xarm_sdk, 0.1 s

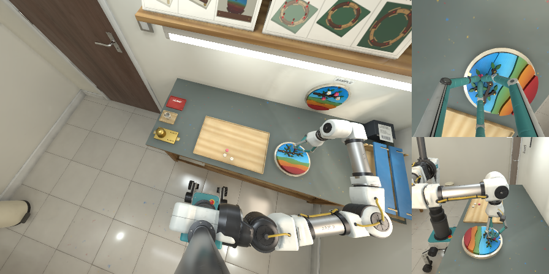R 518 -511 55, 0 0 -100, -97 24 0, 3, tips 0 -8 199, 7 4 198, -7 4 199. Base. Camera 145 1 945, 35 7 -93, 18 -98 -1
arm.set_servo_cartesian([518.3, -511.4, 55.4, -179.8, 0.3, -104.0])
arm.set_gripper_position(13)
arm.move_thumb(0.0, -7.9, 199.0)
arm.move_index(6.6, 4.1, 198.5)
arm.move_middle(-6.6, 3.8, 198.6)
base.move(0.0, 0.0, 0.0)

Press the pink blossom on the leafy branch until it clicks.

arm.set_servo_cartesian([517.7, -511.4, 45.1, -180.2, 0.2, -104.0])
arm.set_gripper_position(29)
arm.move_thumb(0.0, -9.9, 199.9)
arm.move_index(7.4, 4.9, 199.6)
arm.move_middle(-7.7, 4.1, 199.3)
base.move(-0.1, 0.1, 0.0)
